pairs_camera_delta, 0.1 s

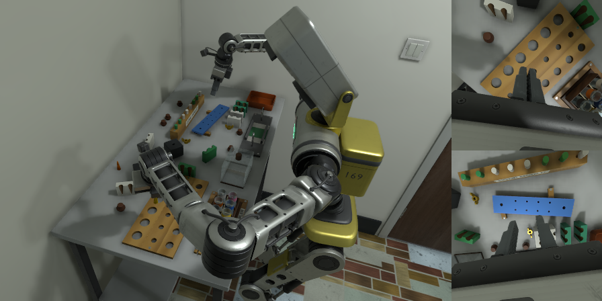R -46 -250 1329, -26 71 65, 22 -61 76, 32. L -205 119 934, -19 44 88, 96 -13 27, 3. Base. Camera 833, 6 -77 -64

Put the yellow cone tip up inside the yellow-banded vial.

R: position x=+0 y=+0 z=+0 rotation rx=+0.1 ry=+0.0 rz=+0.0 | L: position x=+64 y=+4 z=-1 rotation rx=-1.0 ry=+11.0 rz=+8.6 grip=+1 | base forward=+0 left=+0 turn_left=+0.0
